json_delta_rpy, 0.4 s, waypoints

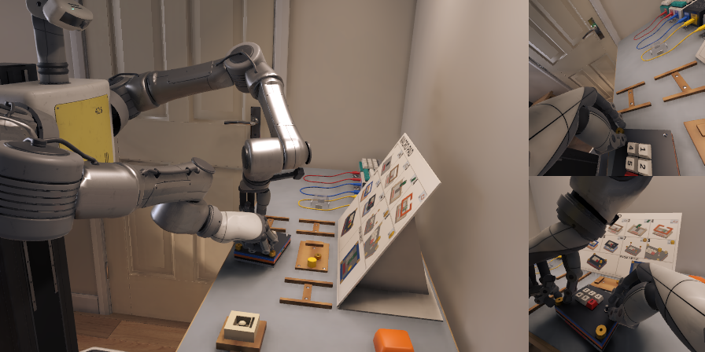R 552 -65 45, 16 58 -80, 97 7 24, 6, tips 17 40 134, 26 61 135, 7 63 135, -11 44 71. L 528 52 45, 0 0 -100, 38 -93 0, 10, tips 16 -36 134, 26 -60 136, 7 -63 136, -11 -43 71. Base. Camera 708 -917 481, -16 94 -30, 98 18 2

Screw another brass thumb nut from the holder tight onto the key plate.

{"right": {"position": {"x": 0.5, "y": -0.2, "z": -16.1}, "rotation": {"roll": -0.4, "pitch": 0.8, "yaw": 0.0}, "grip": 0.33, "thumb": {"thumb_x": -4.1, "thumb_y": -22.9, "thumb_z": 3.4}, "index": {"index_x": 0.1, "index_y": 0.2, "index_z": 0.1}, "middle": {"middle_x": -0.1, "middle_y": 9.0, "middle_z": 4.0}, "ring": {"ring_x": 0.0, "ring_y": 0.0, "ring_z": 0.1}}, "left": {"position": {"x": 0.8, "y": -1.2, "z": -1.6}, "rotation": {"roll": -0.6, "pitch": 0.2, "yaw": -35.6}, "grip": 0.00, "thumb": {"thumb_x": 1.7, "thumb_y": -17.0, "thumb_z": -5.3}, "index": {"index_x": -2.2, "index_y": 4.0, "index_z": -2.2}, "middle": {"middle_x": -1.0, "middle_y": 9.0, "middle_z": -4.3}, "ring": {"ring_x": 0.0, "ring_y": -0.4, "ring_z": -4.1}}, "base": {"forward": 0.0, "left": -0.1, "turn_left": 0.0}}
